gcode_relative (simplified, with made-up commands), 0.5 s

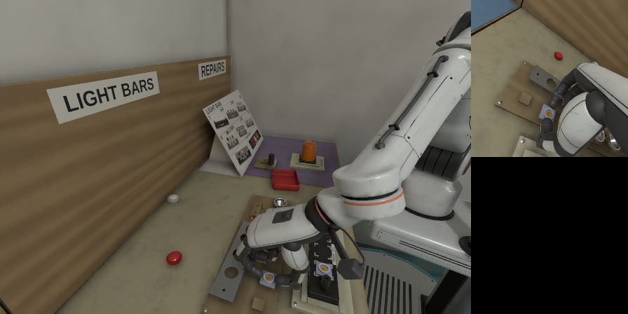R 357 554 17, -1 1 -100, 98 19 0, 12, tips 24 41 155, 25 88 157, 9 61 99, -14 57 89, -30 56 80. Base. Camera 239 851 471, 50 -74 -45, -83 -56 0

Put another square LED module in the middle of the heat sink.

G91 G1 X-0.8 Y-0.9 Z7.5 A0.0 B0.0 C0.0 S0.0
M100 (thumb) 0.2 0.8 -1.0
M100 (middle) 0.0 0.9 -4.3
M100 (ring) -0.4 1.0 -3.9
M100 (little) -0.8 1.8 -4.3
